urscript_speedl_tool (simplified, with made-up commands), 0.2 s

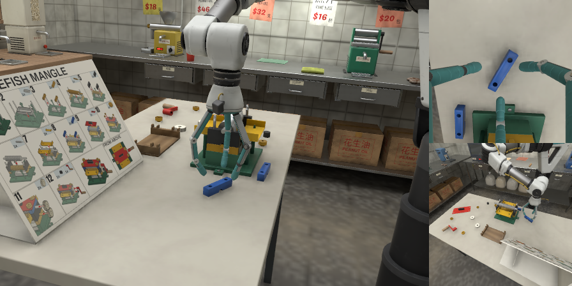R 36 359 819, 0 100 0, -74 0 67, 68, tips 0 -40 199, 35 20 199, -35 20 199. Base. Camera 413, 2 34 94, 100 -6 0

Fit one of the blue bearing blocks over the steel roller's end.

speedl(in_tool([-0.001, 0.002, 0.035, 0.00, 0.00, 0.00]), a=5)
rq_move(156)
set_thumb([0.000, 0.000, 0.000])
set_index([0.000, 0.000, 0.000])
set_middle([0.000, 0.000, 0.000])
set_base([0.000, 0.000, 0.00])
